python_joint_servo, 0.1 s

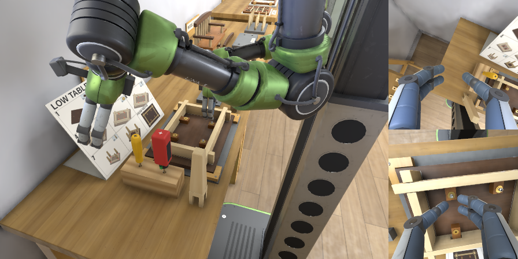R joints -24 -22 98 -30 -94 -64, 264 -181 847, -6 10 -99, 1 99 10, 16, tips 0 -17 146, 12 16 147, -12 16 147. L joints 41 -19 139 47 -111 81, 350 333 1121, 34 13 -93, 31 -95 -2, 33, tips 0 26 145, 12 -25 146, -12 -25 146. Torso joints 816. Base. Camera 56 622 1413, 26 -75 -61, -95 -33 0
right.servo_j([-0.417, -0.388, 1.711, -0.518, -1.634, -1.122])
right.gripper.move(0.016)
right.move_thumb(0.000, -0.017, 0.146)
right.move_index(0.012, 0.016, 0.147)
right.move_middle(-0.012, 0.016, 0.147)
left.servo_j([0.712, -0.335, 2.432, 0.820, -1.930, 1.409])
left.gripper.move(0.033)
left.move_thumb(0.000, 0.026, 0.145)
left.move_index(0.012, -0.025, 0.146)
left.move_middle(-0.012, -0.025, 0.146)
torso.move(0.816)
base.move(0.000, 0.000, 0.000)

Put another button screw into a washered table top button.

right.servo_j([-0.416, -0.390, 1.725, -0.518, -1.644, -1.129])
right.move_thumb(0.000, -0.018, 0.145)
right.move_index(0.012, 0.017, 0.147)
left.move_thumb(0.000, 0.025, 0.145)
left.move_index(0.012, -0.024, 0.146)
left.move_middle(-0.012, -0.024, 0.146)
